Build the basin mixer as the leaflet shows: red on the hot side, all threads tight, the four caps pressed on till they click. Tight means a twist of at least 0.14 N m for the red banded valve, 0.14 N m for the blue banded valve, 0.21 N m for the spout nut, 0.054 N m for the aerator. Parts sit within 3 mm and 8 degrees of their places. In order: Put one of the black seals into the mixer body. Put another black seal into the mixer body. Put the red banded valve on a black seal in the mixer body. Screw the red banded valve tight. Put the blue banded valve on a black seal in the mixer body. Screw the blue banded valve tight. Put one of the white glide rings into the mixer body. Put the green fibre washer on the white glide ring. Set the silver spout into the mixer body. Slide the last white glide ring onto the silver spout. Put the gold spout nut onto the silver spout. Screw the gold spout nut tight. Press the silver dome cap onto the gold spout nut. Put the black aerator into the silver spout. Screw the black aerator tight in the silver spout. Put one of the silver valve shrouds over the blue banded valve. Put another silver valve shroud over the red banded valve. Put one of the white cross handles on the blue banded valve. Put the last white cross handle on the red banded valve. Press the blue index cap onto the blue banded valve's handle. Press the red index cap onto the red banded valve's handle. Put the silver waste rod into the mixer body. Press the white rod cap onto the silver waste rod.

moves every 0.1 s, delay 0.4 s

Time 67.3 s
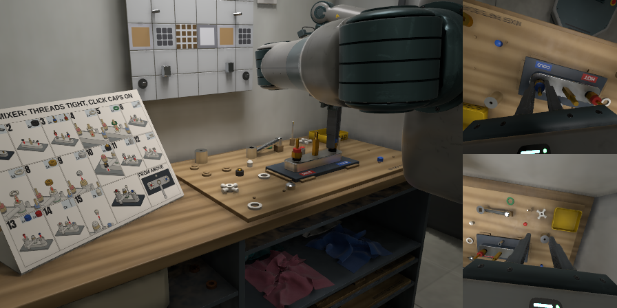C518 R575554588500600500582500558049e643503538 L578587541500600500430500428025e528519472

L500500498500577500500
L500500498500577500500
L500500498500577500500
L500500498500577500500
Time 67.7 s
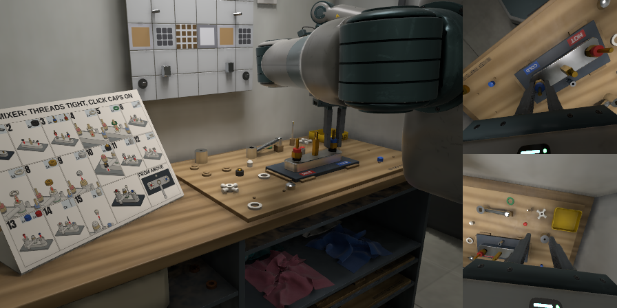C518 R575554588500600500582500558049e643503538 L579587542500600500400500494025e528518472

L500500497500576500500
L499500497500576500500
L499500497500576500500
L499500497500577500500
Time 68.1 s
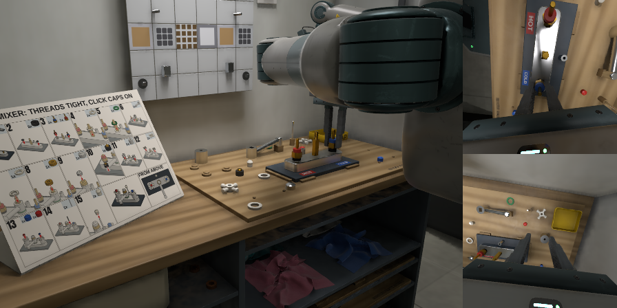C518 R576554588500600500582500558049e643503538 L579587541500600500437500578025e528517473

L499500498500577500500
L499500498500577500500
L499500498500577500500
L499500498500577500500
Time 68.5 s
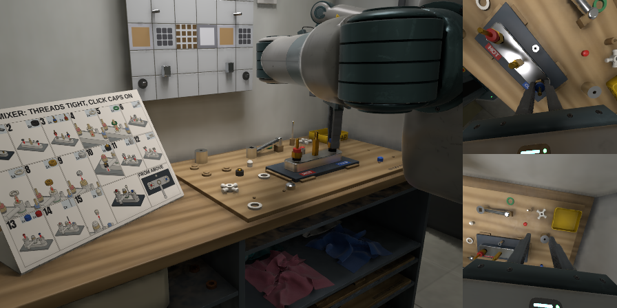C518 R576554588500600500582500558049e643503538 L579587541500600500506500600025e528516473

L498500498500577500500
L498500498500576500500
L498500499500572500500
L499500499500553500500
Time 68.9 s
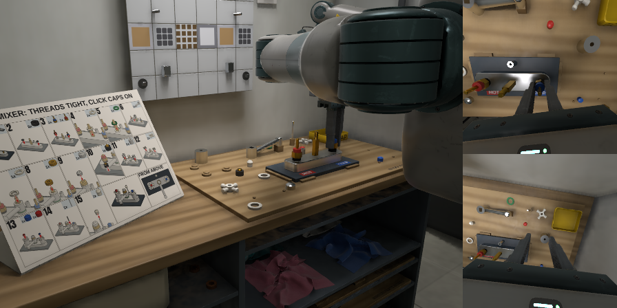C518 R575554588500600500582500558049e643503538 L579587541500600500585500553025e527516472

L499500499500531500500
hold
hold
hold
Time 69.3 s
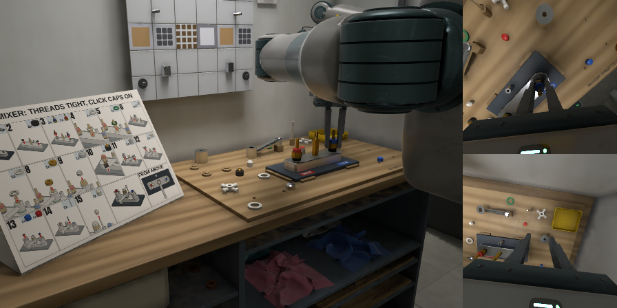C518 R576554588500600500582500558049e643503538 L578587541500600500598500483025e527515472

hold
L500499499
hold
hold
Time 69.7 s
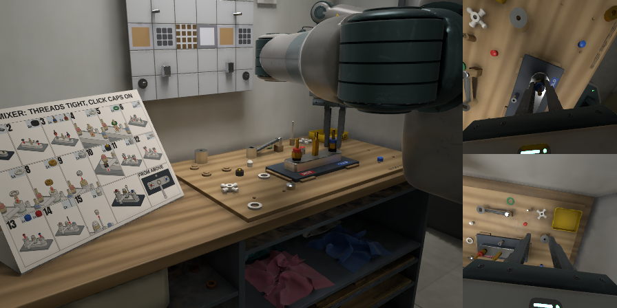C518 R575554588500600500582500558049e643503538 L578587541500600500590500457025e527515472

hold
L500499499500500500514
L500499499500500500510
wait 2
L499498498500498500500
L499499498500481500500
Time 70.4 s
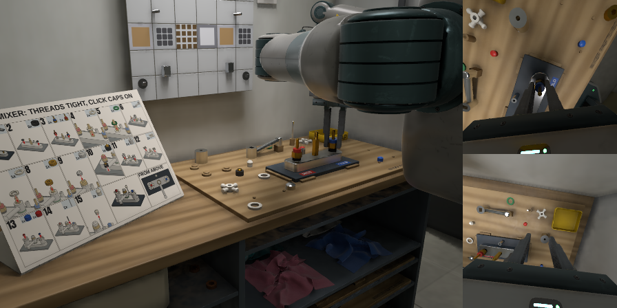C518 R575554588500600500582500558049e643503538 L578587541500600500590500456035e527515472

L499499498500460500500
L499500498500441500500
L499500498500431500500
L500499498500427500500
L500499499500425500500
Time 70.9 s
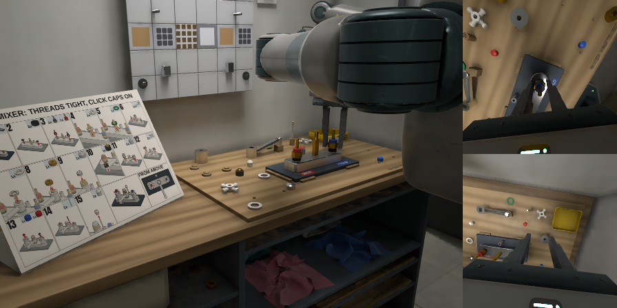C518 R575554588500600500582500558049e643503538 L578587541500600500594500466035e527515473

L500498499500424500500
L500498499500424500500
L500498498500424500500
L500498498500424500500
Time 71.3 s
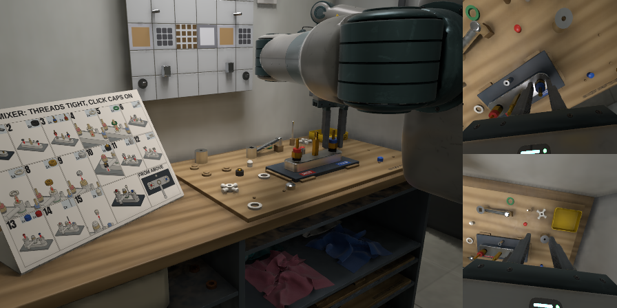C518 R575554588500600500582500558049e643503538 L578587541500600500592500538035e527515472

L500499498500424500500
L499499499500424500500
L499499499500424500500
L500499498500424500500
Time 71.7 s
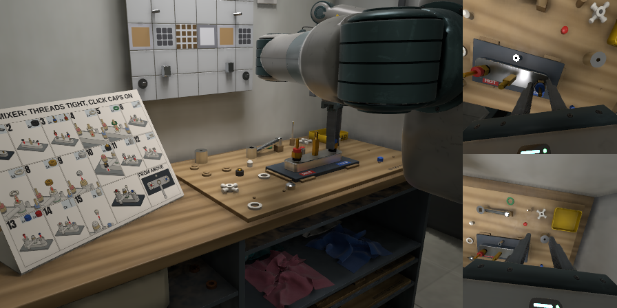C518 R575554588500600500582500558049e643503538 L578587541500600500533500594035e527515473

L500498498500424500500
L500498498500424500500e502506500
L500498499500424501500
L500499499500424501500
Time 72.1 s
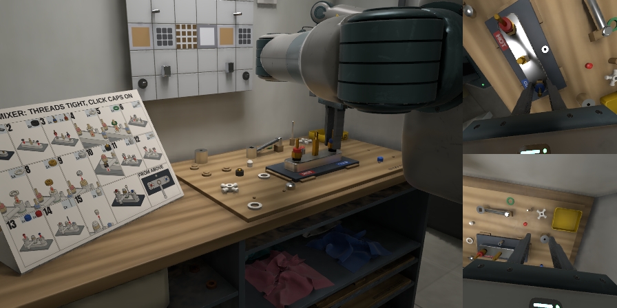C518 R575554588500600500582500558049e643503538 L578587541500600500461501592035e527515473

L500499499500424500500
L500499498500424500500
L499498498500424500500
L499498498500424500500
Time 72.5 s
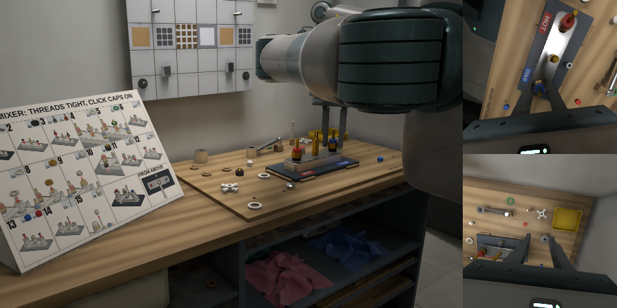C518 R575554588500600500582500558049e643503538 L578587541500600500403500522035e528516473

L500498498500424501500
L500499499500425501500
L500499499500441500500
L500499499500463500500
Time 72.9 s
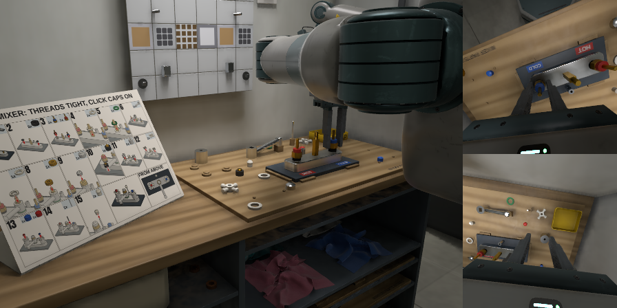C518 R575554588500600500582500558049e643503538 L578587541500600500413500451035e527516472

hold
L500499498500494500465
hold
hold
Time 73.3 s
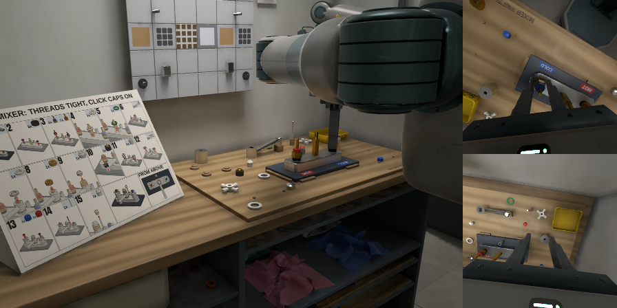C518 R575554588500600500582500558049e643503538 L578587541500600500474500403035e528516473

hold
hold
hold
L499499498500523500500
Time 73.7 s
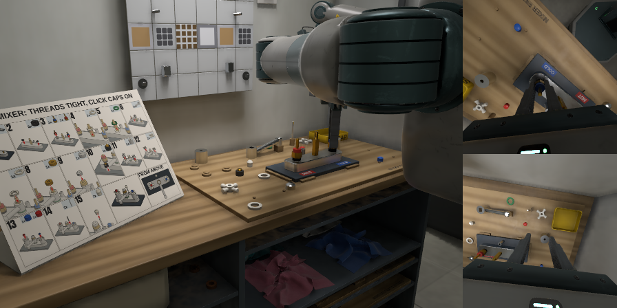C518 R575554588500600500582500558049e643503538 L579587541500600500489500401024e527517472

L499499498500547500500
L499499498500565500500
L499499498500572500500
L499499499500575500500
L499499499500576500500
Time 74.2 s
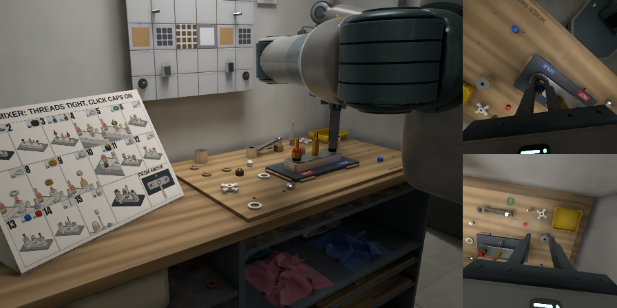C518 R576554588500600500582500558049e643503538 L579587541500600500470500405024e527516473

L499499499500576500500
L499499499500576500500
L499499499500576500500
L499499499500576500500
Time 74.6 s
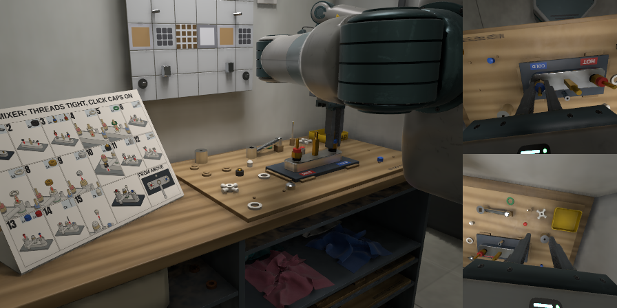C518 R576554588500600500582500558049e643503538 L579587541500600500410500456024e528516473

L500499499500576499500
L500499499500576499500
L500499499500576499500
L500499499500576499500
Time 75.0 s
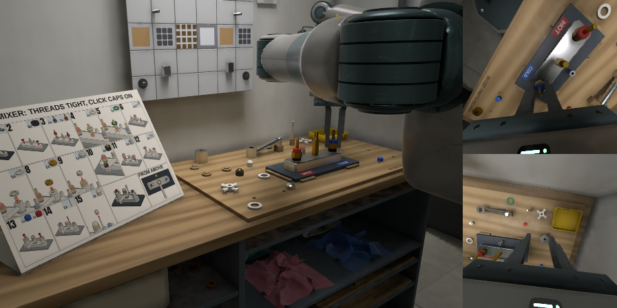C518 R575554588500600500582500558049e642503538 L579587541500600500407500538024e528515473

L500499498500576499500
L500499498500577499500
L500499498500577499500
L500499498500576500500
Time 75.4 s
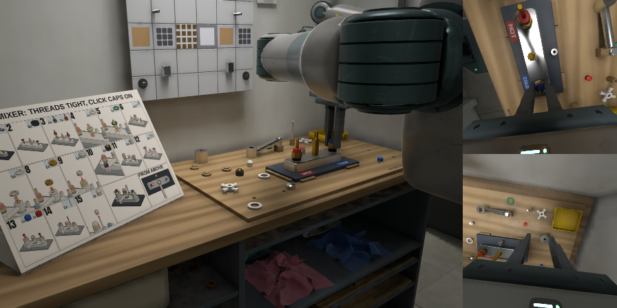C518 R575554588500600500582500558049e642503538 L578587541500600500466500594024e528515473

L500499498500576500500
L500499498500576500500
L500499498500576500500
L500499498500576500500
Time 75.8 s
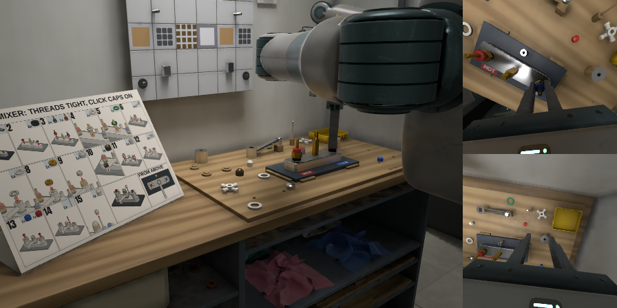C518 R575554588500600500582500558049e643503538 L578587541500600500548500588024e527515473

L500499498500576500500
L499499498500573500500
L499499498500553500500
L499499498500531500500
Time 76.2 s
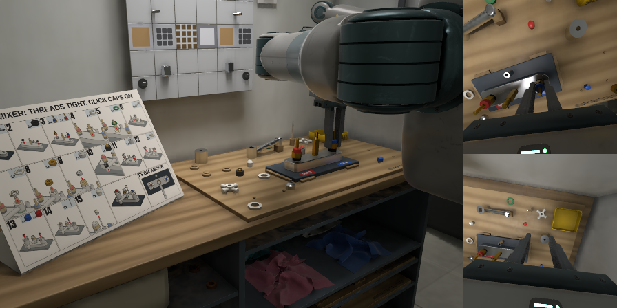C518 R575554588500600500582500558049e643503538 L579587541500600500597500523024e527515473

hold
hold
hold
hold
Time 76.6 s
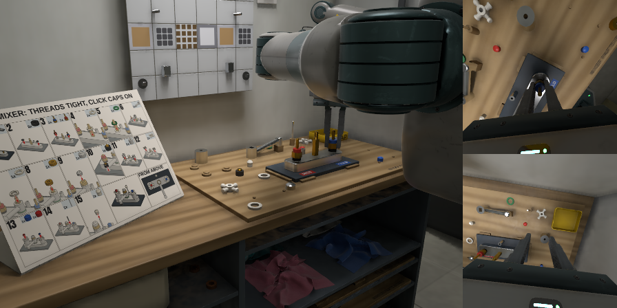C518 R576554588500600500582500558049e643503538 L579587541500600500592500460024e527515473

L499499498500500500514
L499499498500500500512
hold
hold
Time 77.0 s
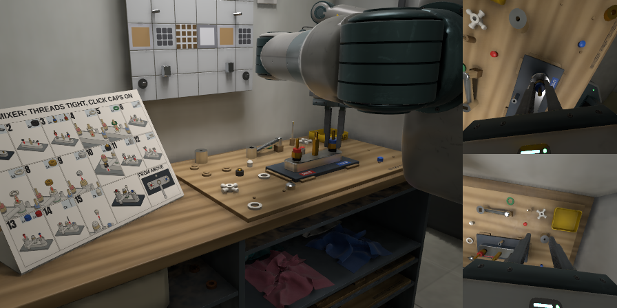C518 R576554588500600500582500558049e643503538 L579587541500600500590500456024e527515473

L501499499500496500500
L501499499500477500500
L500499498500455500500
L500499498500437500500
